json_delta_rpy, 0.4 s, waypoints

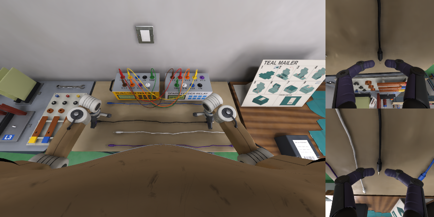R 316 -287 25, -2 -29 -96, 100 -4 0, 21, tips 0 -19 130, 0 18 131. L 323 418 25, 1 38 -92, -100 3 0, 21, tips 0 19 130, 0 -19 131. Base. Head 0 63. Camera 77 1 671, 45 0 -89, 0 -100 0

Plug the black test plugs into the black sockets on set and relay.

{"right": {"position": {"x": 1.1, "y": -0.4, "z": -26.0}, "index": {"index_x": 0.0, "index_y": -0.1, "index_z": 0.1}}, "left": {"position": {"x": -0.1, "y": -0.9, "z": -25.5}, "rotation": {"roll": 0.5, "pitch": 0.1, "yaw": -0.8}, "thumb": {"thumb_x": 0.0, "thumb_y": -0.1, "thumb_z": 0.0}, "index": {"index_x": 0.0, "index_y": -0.8, "index_z": -0.1}}, "base": {"forward": 0.2, "left": 0.0, "turn_left": 0.0}, "head": {"pan": -0.1, "tilt": -0.1}}
